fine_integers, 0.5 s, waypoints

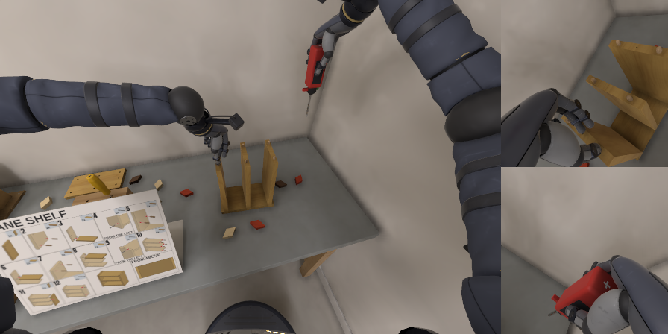R 703 -198 480, 0 0 -100, 97 25 0, 34, tips 25 29 122, 23 79 125, 4 78 125, -12 65 120, -27 73 109. L 537 96 283, -12 4 -99, -96 26 13, 21, tips 17 -26 126, 24 -62 125, 6 -63 125, -10 -40 66, -21 -39 59. Base. Head 0 47. Camera 132 1 670, 68 0 -73, 0 -100 0
70293,-19766,48034,-19277,-24785,-42,3424,2536,2906,12242,2251,7884,12548,431,7778,12544,-1211,6520,12044,-2712,7256,10943,53672,9584,28337,18595,-24377,-1593,2140,1745,-2607,12607,2382,-6234,12544,648,-6259,12490,-989,-4009,6575,-2103,-3900,5931,0,0,0,-3,8211

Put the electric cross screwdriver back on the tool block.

67267,-18274,48371,-19996,-24236,-67,1932,2620,7499,9412,2022,4236,11422,505,6557,12232,-1206,6524,12045,-2706,7271,10942,52970,9997,31081,18640,-24449,-1351,975,1923,-3823,12254,2391,-6238,12521,646,-6271,12488,-993,-4006,6529,-2073,-3904,5892,-24,0,-5,-11,8213
